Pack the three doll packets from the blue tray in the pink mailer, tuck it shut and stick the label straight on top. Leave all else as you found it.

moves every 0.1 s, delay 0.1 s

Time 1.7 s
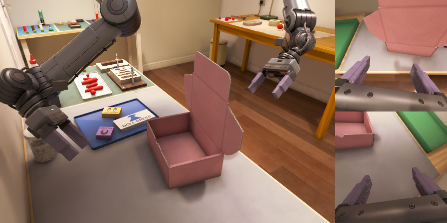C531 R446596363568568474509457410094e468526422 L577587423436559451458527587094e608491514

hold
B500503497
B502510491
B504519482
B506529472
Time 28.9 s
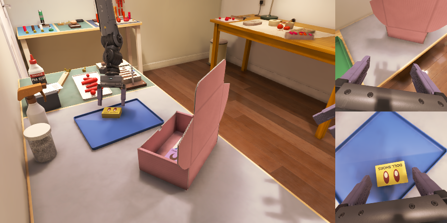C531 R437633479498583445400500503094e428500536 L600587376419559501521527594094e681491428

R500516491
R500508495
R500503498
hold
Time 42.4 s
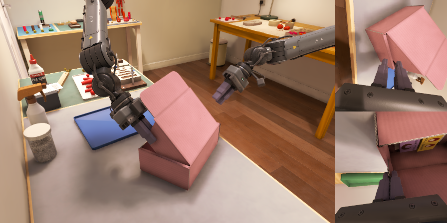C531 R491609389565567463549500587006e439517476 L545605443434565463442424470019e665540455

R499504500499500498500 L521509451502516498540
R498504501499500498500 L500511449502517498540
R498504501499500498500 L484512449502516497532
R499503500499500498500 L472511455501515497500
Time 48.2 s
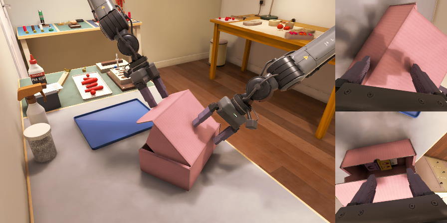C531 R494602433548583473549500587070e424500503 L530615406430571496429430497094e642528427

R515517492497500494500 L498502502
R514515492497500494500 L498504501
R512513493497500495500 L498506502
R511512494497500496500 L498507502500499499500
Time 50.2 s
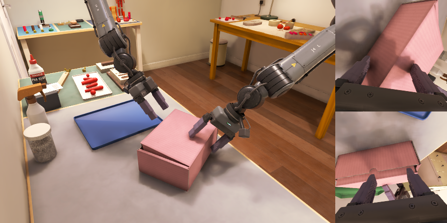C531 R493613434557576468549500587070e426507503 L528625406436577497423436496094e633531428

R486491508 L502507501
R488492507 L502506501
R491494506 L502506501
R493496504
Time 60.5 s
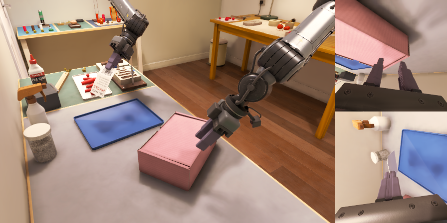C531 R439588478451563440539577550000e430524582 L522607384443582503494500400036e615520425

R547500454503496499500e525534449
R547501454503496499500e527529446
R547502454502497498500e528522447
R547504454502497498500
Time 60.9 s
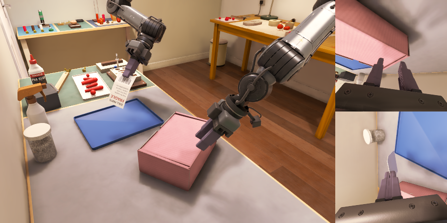C531 R463588455457567440538574556000e441539560 L523607384443582503494500400036e615519424

R546504454502497498500
R547504455502496498500
R547503455502496498500
R547503455502497498500
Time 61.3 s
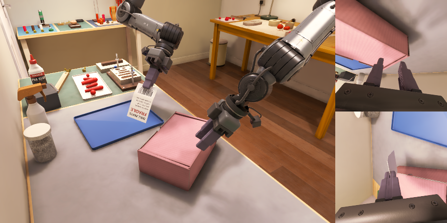C531 R484589434462570440537571560000e456546538 L523607384443582503494500400036e615519425

R546503455502497498500
R543503458502497498500
R538503464502497498500
R527502474501497498500
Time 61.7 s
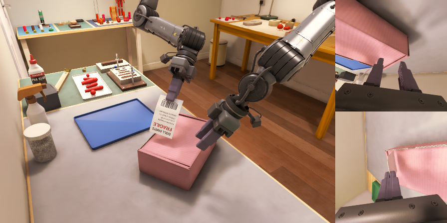C531 R504591415466573441536568564000e476547522 L523607384443582503494500400036e615519425

R516501484
R506501493
R501500498
R500500500
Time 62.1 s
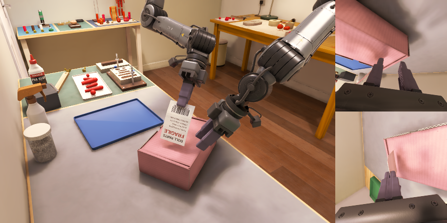C531 R510591409468574441535567565000e485545517 L523607384443582503494500400036e615519425

hold
R500501500
R500504501
R501508502
R503514504
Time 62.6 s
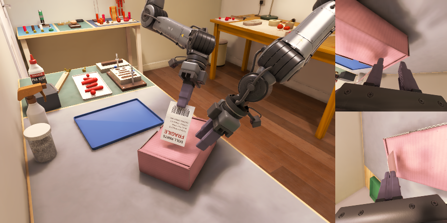C531 R510592409468574441535567565000e485546517 L523607384443582503494500400036e615519425

R504520507499499501500 L499500501
R505523509498499501500 L494501504
R505524511497500501500 L487503508
R506524511497500502500 L476506514
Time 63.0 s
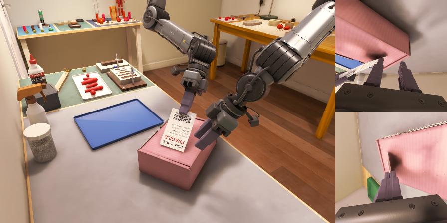C531 R512600412468573440534568564000e487547519 L522607384443582503494500400036e615520425

R506524511497500502500 L467509518
R506522511497500502500 L464513520500499500500
R505521510497500502500 L467516518
R504516508498500501500 L477519514
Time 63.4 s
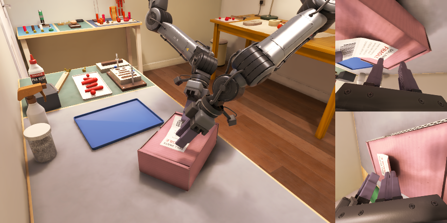C531 R515612417465568436532573560000e490549522 L507612393443582503495500400036e606524426

R502510505498500500513 L486518508
R502504502 L494513503
R501501501500500500500 L498507500
R501501500 L501504500
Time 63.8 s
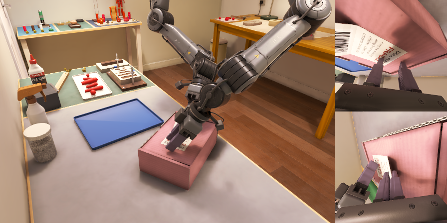C531 R516615419465567434531575559012e492550524 L501618396443582503495500400036e598528429

hold
L501504501
hold
hold
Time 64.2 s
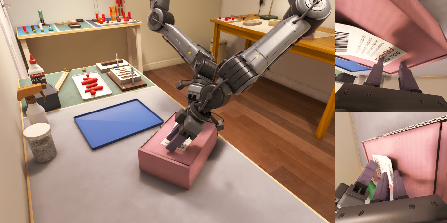C531 R516616419465567434531574559013e492550524 L501618395443582503495500400036e598528429

R501498503
R502495506
R505489511
R506484518499499500540
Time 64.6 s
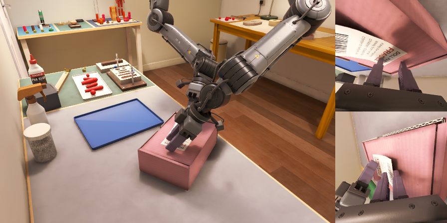C531 R517614420465567434532574559013e492550524 L501618395443582503495500400036e598528429

R503480528498496501540
R497478536497493502540
R486480540496491502540 L501499502
R477485542495490502540 L503493504
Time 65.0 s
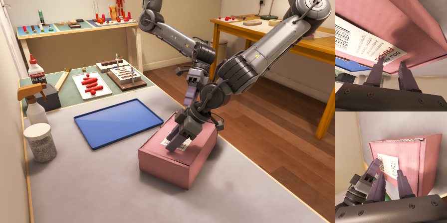C531 R517605433470564429526577558036e481552530 L501618395443582503495500400036e598528429

R471489541494489502540 L505490511
R471491537494490502540 L510491517
R478494528496493502540 L514495526
R486496518497495501528 L517498531
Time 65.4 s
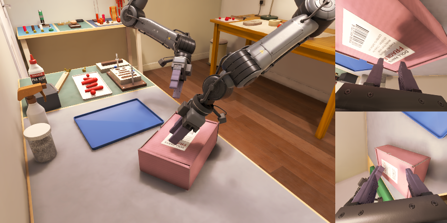C531 R505600451479558421515582556073e459549546 L504615402443582503495500400036e605528429

R494498507 L517501529
R498500502 L513504523e519501505
R500500499500500501500 L508507513
L503509506
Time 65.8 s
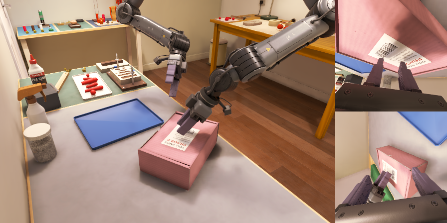C531 R503599454482556419513583554093e453547551 L511616413443582503495500400036e616529432

L500509503
L500508501
L501505499
hold
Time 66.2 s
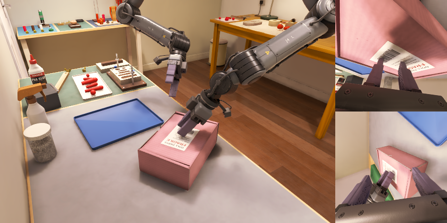C531 R503599454481556419512583554094e453547551 L511618414442582503495499400036e616530433

hold
L503498500501500499540
L506490500501500499540
L512477499500500500540
R500500500 L521469498500500500540
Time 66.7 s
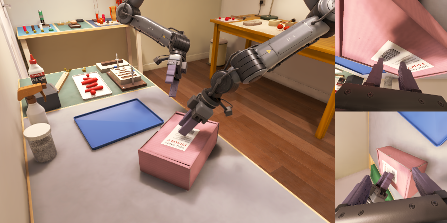C531 R503599454481556419512583554094e453547551 L512616414443582503495500400036e618529433

L533468497500500500540
L541470497500500500540
L544476497501500500532
L541482496
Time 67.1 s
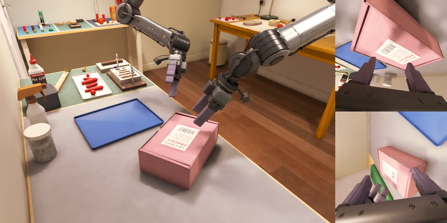C531 R503599454481556419512583554094e453547551 L526603413443582502495499400076e633520432

L530487497
L518492499
L508497500
hold
